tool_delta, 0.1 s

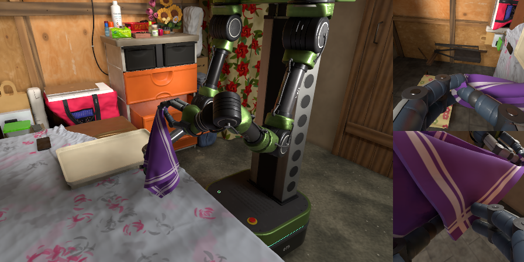R -170 505 832, 10 -60 -79, -7 -80 60, 27, tips 0 -21 145, 12 23 146, -12 23 146. L -101 284 798, -77 -11 63, -9 99 6, 0, tips 0 6 144, 12 0 146, -12 -3 147. Base. Camera 1192, 0 41 91, 100 0 0

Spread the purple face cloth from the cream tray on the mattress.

R500502501500500500492t500505500i500496500m500496500 L500500500500500500500t500474484i500520488m500523487 B500500500
